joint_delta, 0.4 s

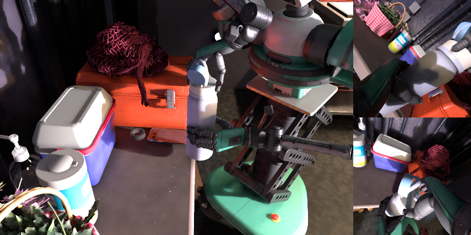R joints 146 13 -109 106 -72 104 -26, 433 -37 283, 10 4 -99, 31 -95 0, 69, tips 16 10 125, 21 95 126, 4 93 125, -12 90 122, -28 91 108. L joints 61 55 -90 126 118 30 26, 438 -41 146, 9 -100 0, -100 -9 1, 81, tips 14 3 124, 20 -93 126, 3 -93 125, -13 -94 122, -28 -94 107. Torso joints 179. Camera 956 438 661, -54 -62 -58, -75 66 0

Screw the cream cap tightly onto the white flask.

R470407442314689588778485t502540490i499479501m501478497r500500500 L492484487526575592414485t506451495i500525500m501513499r500506500l501503501
